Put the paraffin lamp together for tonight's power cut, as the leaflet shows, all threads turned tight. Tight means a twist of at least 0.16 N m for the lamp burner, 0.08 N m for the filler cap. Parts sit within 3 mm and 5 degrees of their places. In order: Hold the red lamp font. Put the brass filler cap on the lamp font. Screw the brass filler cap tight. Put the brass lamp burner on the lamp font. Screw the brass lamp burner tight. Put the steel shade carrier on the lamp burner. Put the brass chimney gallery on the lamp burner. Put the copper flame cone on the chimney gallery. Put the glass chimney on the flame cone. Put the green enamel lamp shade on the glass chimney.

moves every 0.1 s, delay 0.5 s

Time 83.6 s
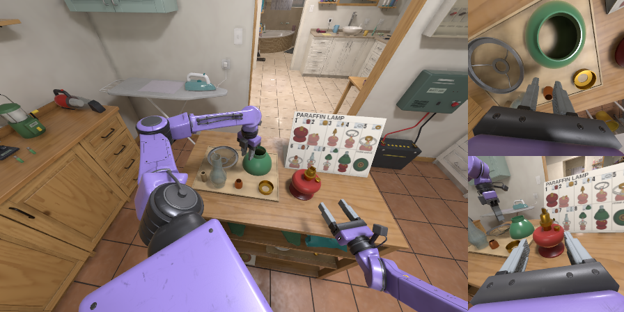C545 R588636325483508598599500517070e599563221 L510639388500600500579500439030e435575350 E557546

L438516524500472500500e489484489
L444514522500474500500
L454512518500479500500
L467509513500484500500
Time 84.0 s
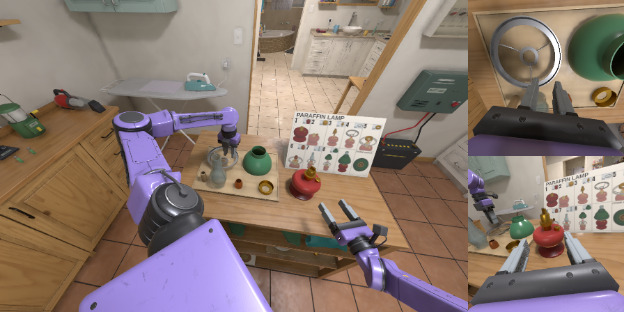C545 R588636324483508598599500517070e599563221 L488645396500600500596500471030e426568344 E557546

L481505507
hold
L498500500501499501500
hold
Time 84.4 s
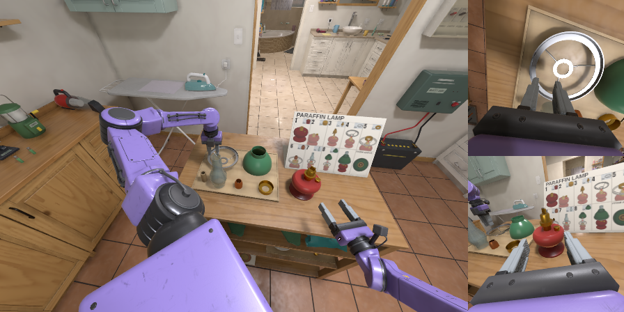C545 R588636324483508598599500517070e599563221 L469651403500600499600500501030e423564341 E557546

hold
hold
L502507498
L503514497
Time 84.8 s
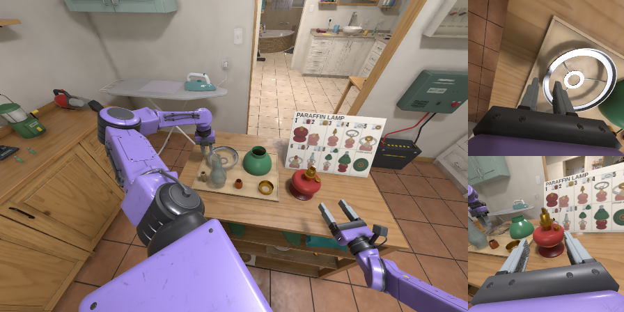C545 R588636324483508598599500517070e599563221 L464652405500600500600500509030e423563340 E557546

L503522496
L502525498
L501523498
L501519499
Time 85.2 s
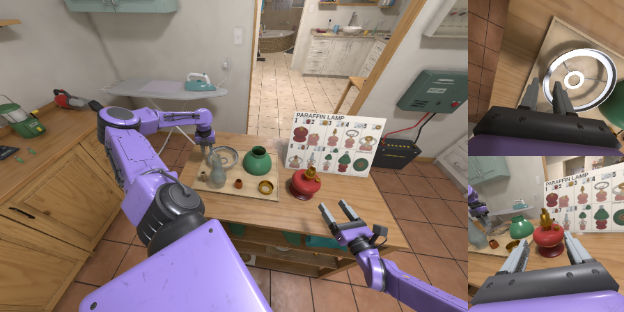C545 R588636324483508598599500517070e599563221 L464652405500600500600500509030e423563340 E557546

L500511499
L499505500
L500501500
hold
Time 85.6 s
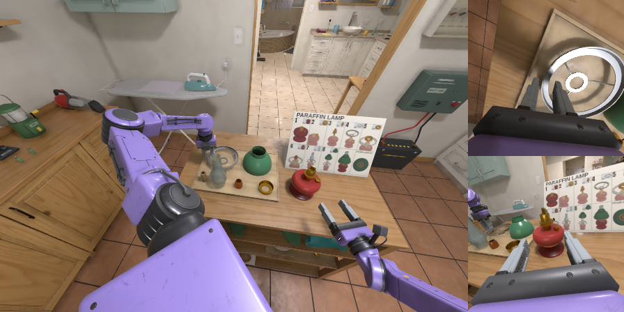C545 R588636324483508598599500517070e599563221 L465660404500600500600500509030e424566342 E557546

hold
L500500500500500500470
hold
hold
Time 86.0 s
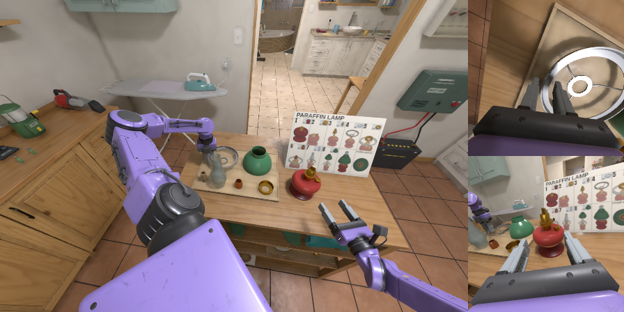C545 R588636324483508598599500517070e599563221 L465663404500600500600500509030e425567343 E557546

hold
L500495500
L500488500
L500481500
L500478499
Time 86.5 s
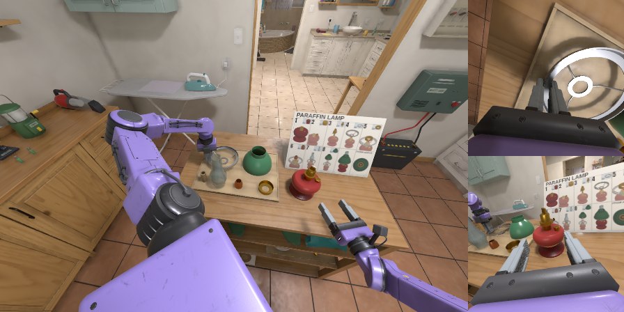C545 R588636324483508598599500517070e599563221 L465663404500600500600500509014e425567343 E557546

L500481499
L501488499
hold
hold
hold
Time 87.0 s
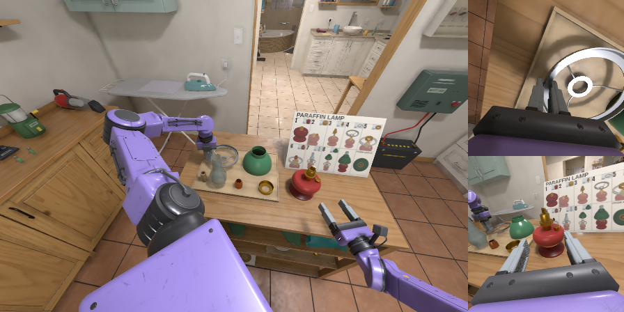C545 R588636324483508598599500517070e599563220 L465658404500600500600500509014e424565341 E557546

hold
hold
hold
L499499499
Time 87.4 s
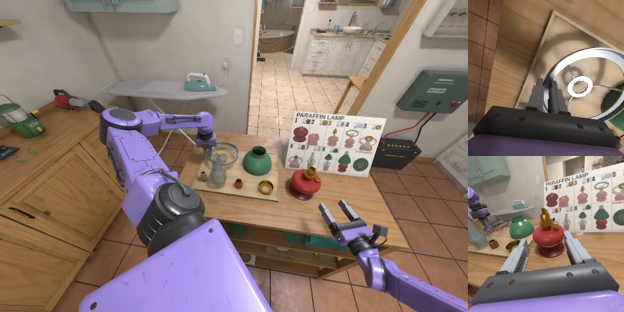C545 R588636324483508598599500517070e599563221 L465655404499600500600501509014e423565341 E557546

hold
hold
L500499499
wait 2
L504491497500499499500
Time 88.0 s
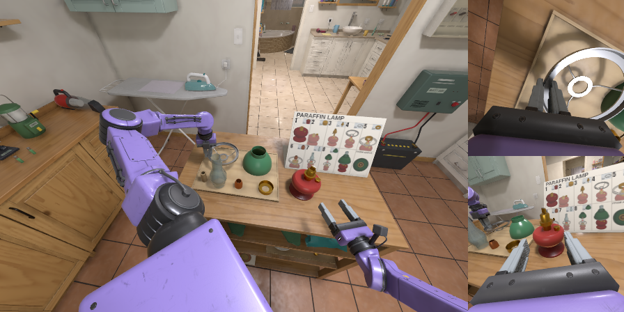C545 R588636324483508598599500517070e599563221 L465655404499600500600501509014e423564340 E557546

L508481495500497499500
L515466491500495499500
L521455488500492500500e496486493
L525445486500491500500
L527441484499490500500
L528439484499490500500
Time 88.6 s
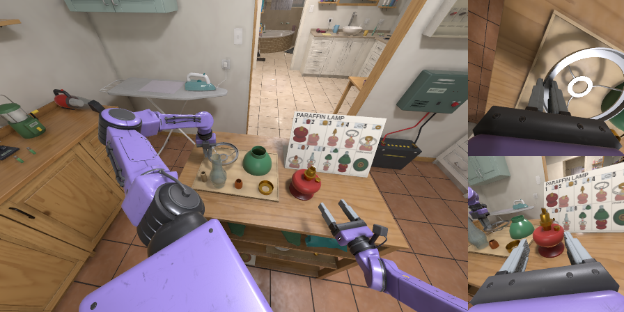C545 R588636324483508598599500517070e599563220 L465654404500600500600500509014e422564340 E557546

L528438484499490500500
L529438483499490500500
L530439482499490500500e504501504
L535444480499489500500e508512511
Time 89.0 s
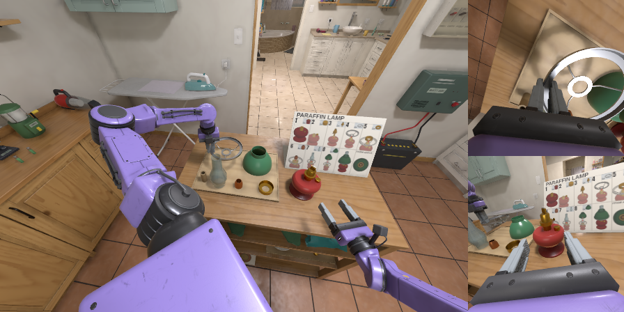C545 R588636324483508598599500517070e599563221 L472639400500600501598500518014e421559337 E557546

L539448478500489500500e514521518
L546457475500489500500e521529524
L551465472500489500500e529532528
L556476469499489499500e538533531
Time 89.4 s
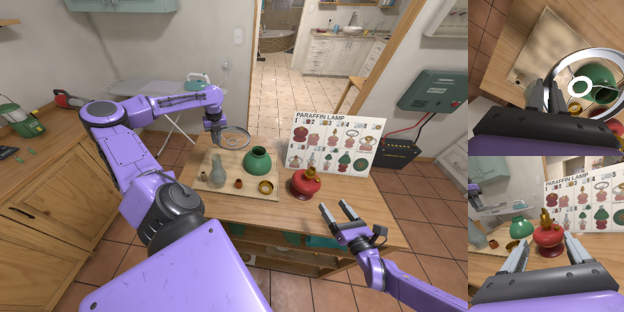C545 R588636324483508598599500517070e599563221 L481619395500600500596500529014e421557337 E557546

L559484467500489499500e544531529
Re499500500 L560492466500489500500e547524526
Re500501500 L561496466500489500500e548515523
Re500501500 L561499465500490500500e548505519
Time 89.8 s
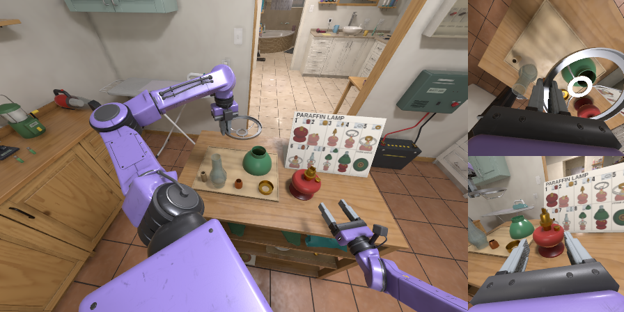C545 R588636324483508598599500517070e599563221 L494602387500600500591500541014e427565343 E557546

Re500500500 L561501465500490499500e548497515
L560504465500490499500
L559508466500489499500
R500500500 L558514467500489499500
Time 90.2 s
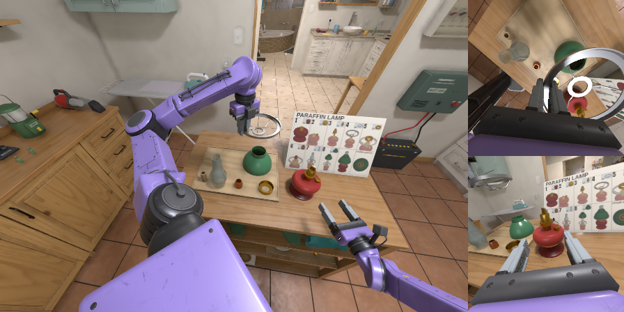C545 R588636324483508598599500517070e599563221 L513598377500600500585500552014e441574353 E557546

L557520467500489499500
L556526468500490499500e550512500
L554530469500490499500
L551533471500490499500
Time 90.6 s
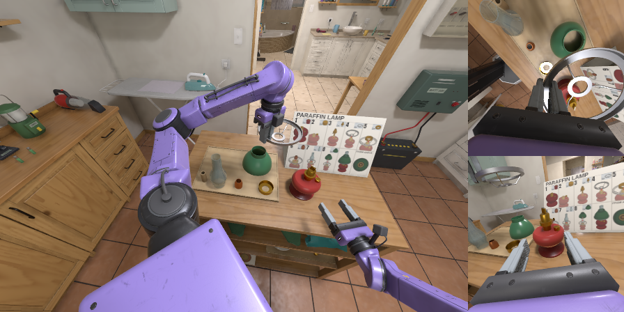C545 R588636324483508598599500517070e599563221 L533598365499600500579500562014e458573357 E557546

L546533473500490499500
L537528478500492499500
L527522484500494498500
L516513491
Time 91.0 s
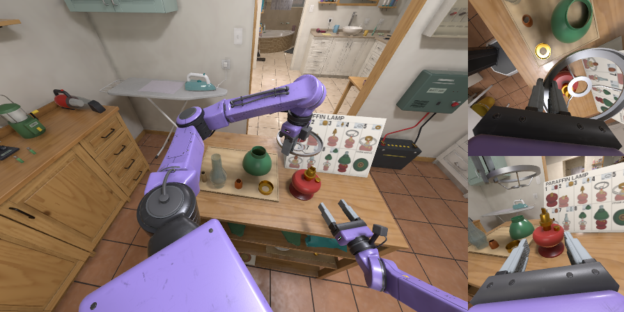C545 R588636324483508598599500517070e599563221 L552605355499600500570500571014e475575358 E557546

hold
hold
hold
hold
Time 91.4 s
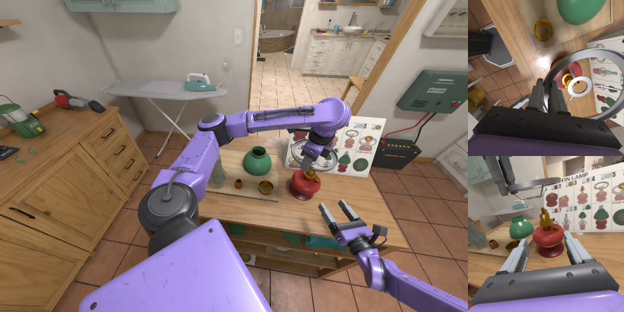C545 R588636324483508598599500517070e598564221 L567615346499600500563501578014e487579356 E557546

hold
L501507500e502507499
L501514501e501510499
L501521501e499513499
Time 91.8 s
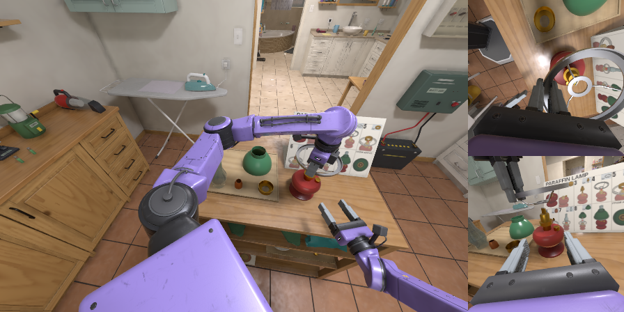C545 R588636324483508598599500517070e599564221 L570617345500600500561500579014e488580356 E557546

L500523501e498513499
L500521500e498512499
L499517500
L500513500
L500512500
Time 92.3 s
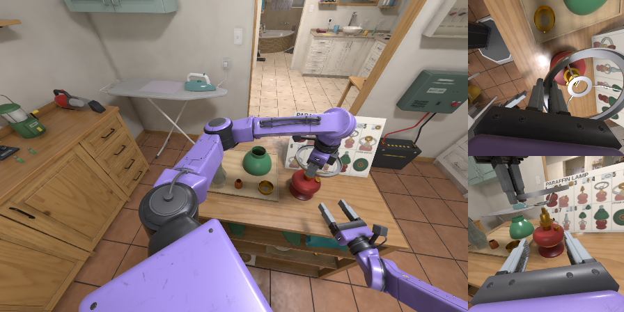C545 R588636324483508598599500517070e599563221 L570620345500600500561500579014e488582355 E557546

L500512500
L500512500
L500512500
L500511499
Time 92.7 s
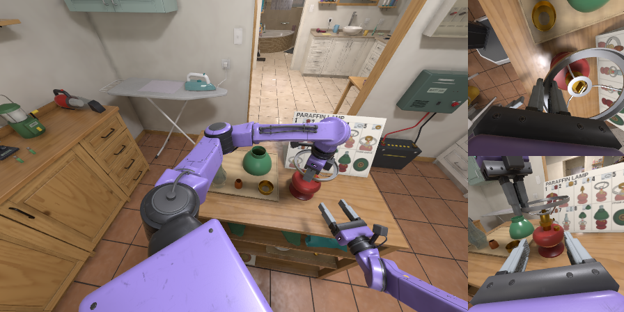C545 R588636324483508598599500517070e598563221 L570626345500600500561500579014e487586355 E557546

L500508500
hold
hold
hold
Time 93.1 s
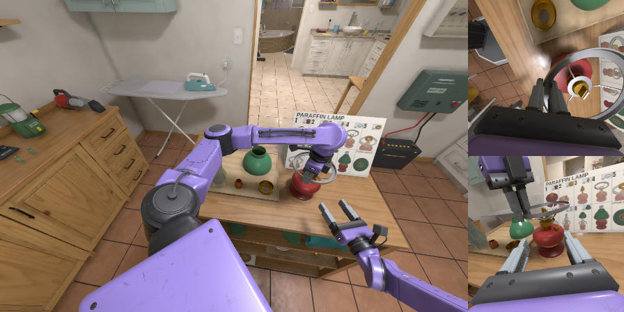C545 R588636324483508598599500517070e599563221 L570631345500600500561500579014e487587355 E557546

hold
L500501500499500501512
hold
hold
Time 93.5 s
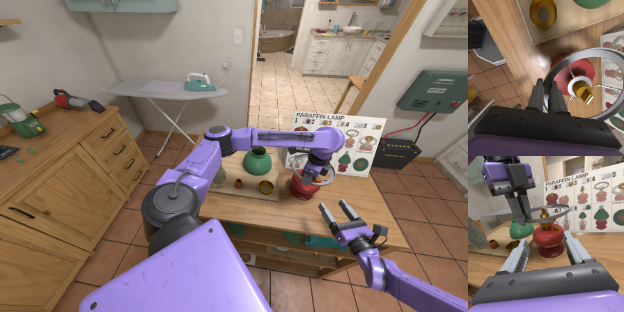C545 R588635325483508598599500517070e599563221 L570633345501600501561499579014e487588355 E557546

hold
L500495499
L500486499e502497500
L495476499
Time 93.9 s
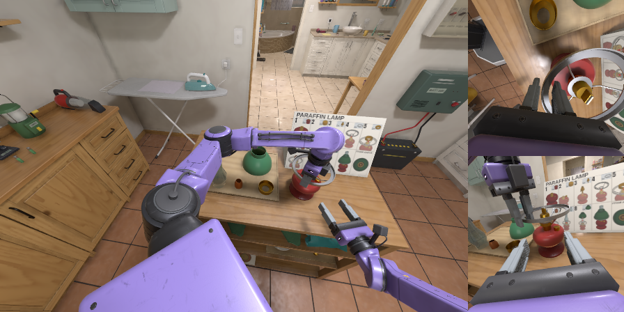C545 R588636324483508598599500517070e599563221 L570633345500600500561500579026e487588355 E557546

L487468498500501500500
L472470496500502500500
L455480492500504500500
L441491490500505500540e446493507
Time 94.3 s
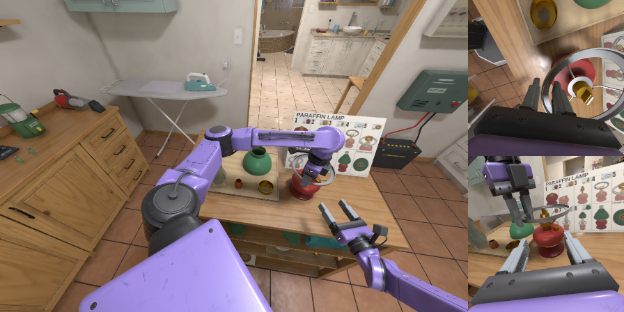C545 R588636324483508598599500517070e599563221 L570632345500600500561500579026e487587355 E557546

L434498489500506501540e438496504
L433505492499506501540
L435513496499507501520
L445525505499508501500
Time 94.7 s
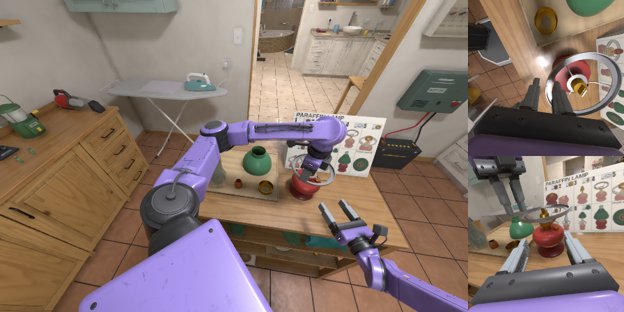C545 R588636324483508598599500517070e598563221 L563623344500600500563499578026e481583357 E557546

L461539516500509501500
L479549526500509501500
L497554533500508501500
L508554535500507501500
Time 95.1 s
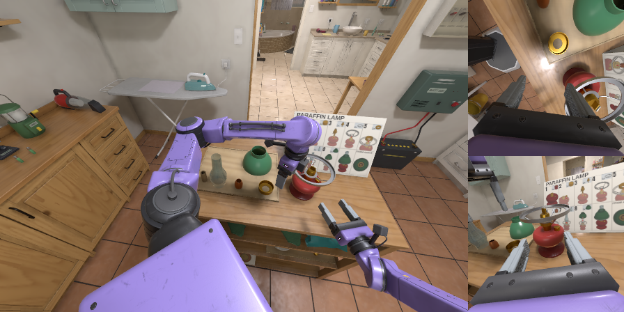C545 R588636324483508598599500517070e599563221 L542623341501600500568499573086e460581357 E557546

L513552535500506500500e513519501
L513545530500505500500
L510534523
L507522515501502499500
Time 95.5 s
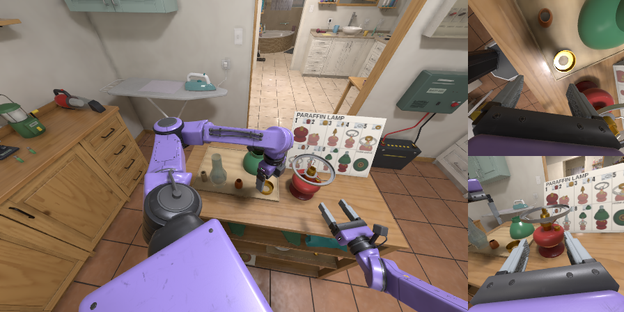C545 R588635324483508598599500517070e599563221 L532637348500600500575500566086e449581355 E557546

L504511508
hold
hold
hold
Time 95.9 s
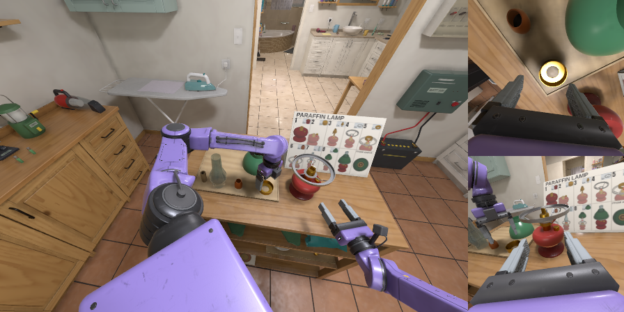C545 R588636324483508598599500517070e598563221 L536653358499600499579501562086e453587355 E557546

L501506499
L502513499
L503519498
L502521499
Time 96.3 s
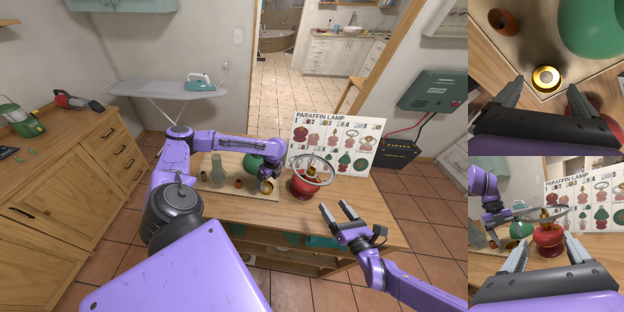C545 R588636324483508598599500517070e599563221 L537656360500600500579500561086e454588355 E557546

L501519499
L500516499
hold
L500505500
L500501500
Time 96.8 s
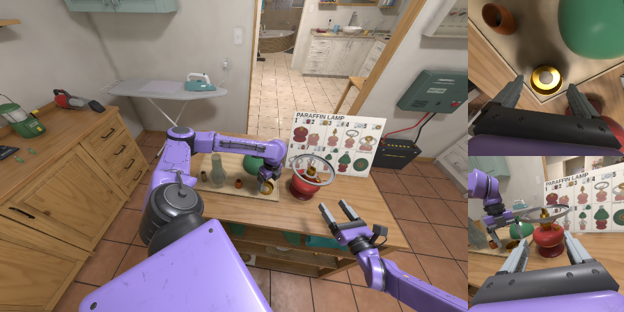C545 R588636324483508598599500517070e599563221 L537660360500600500579500561086e455590355 E557546

hold
hold
L500500500500500500460
L500500500500500500460
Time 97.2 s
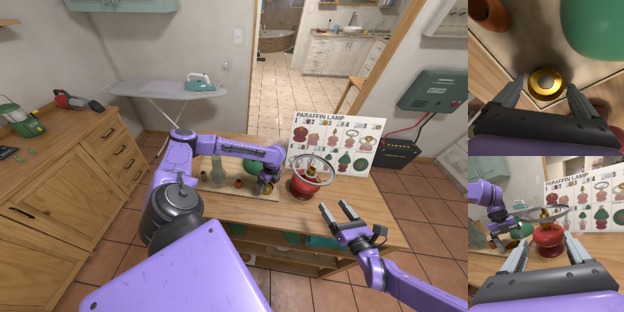C545 R588636324483508598599500517070e599563221 L538665360500600500579500561086e456591355 E557546

L500500500500500500460
L500500500500500500490
L500496500500500500490
L500488500500500500490
L500481500
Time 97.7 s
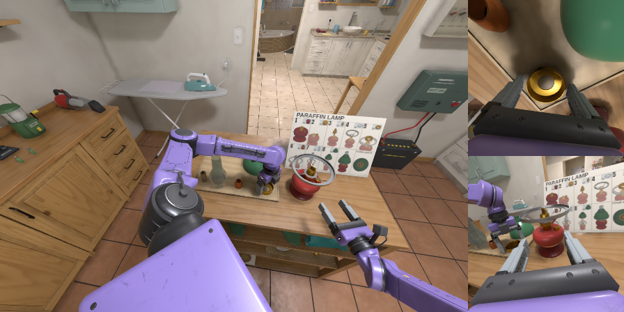C545 R588636324483508598599500517070e599563221 L538665360500600500579500561071e456591355 E557546

L500478499e497497500
L500481499e498498500
hold
hold
hold
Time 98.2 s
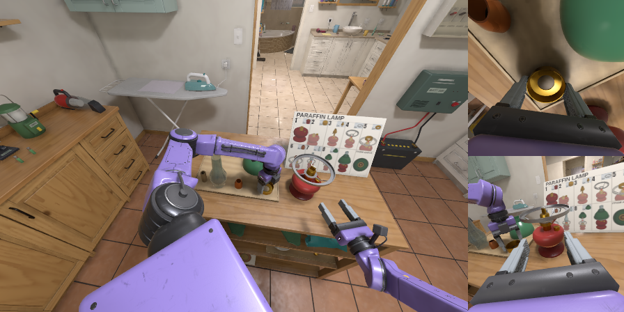C545 R588636324483508598599500517070e598563221 L538663360500600500579500561071e455590355 E557546

hold
L502490500
L505479500
L510462500
